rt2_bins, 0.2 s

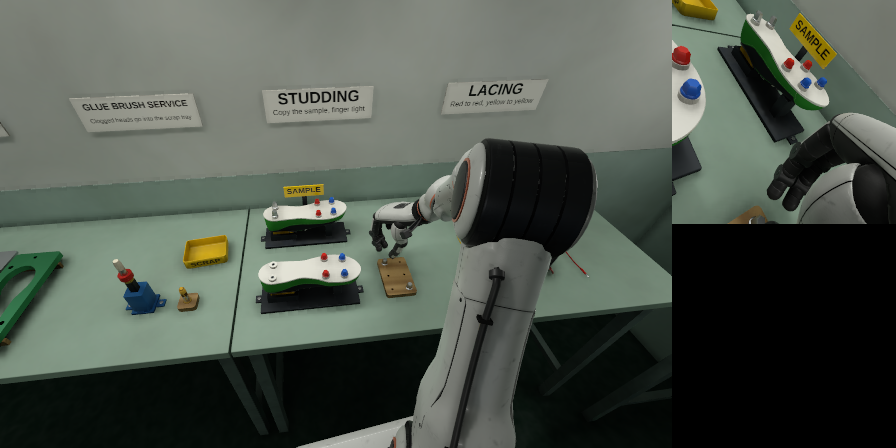R 620 -158 83, 0 -1 -100, 90 43 0, 22, tips 22 45 176, 34 88 178, 9 88 178, -14 57 94, -30 55 85. Base. Camera 23 137 761, 73 -17 -67, -22 -97 0

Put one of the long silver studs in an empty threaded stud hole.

0 128 128 119 128 128 130 214 128 128 128 128 128 128 128 128 128 128 128 128 128 128 128 128 128 128
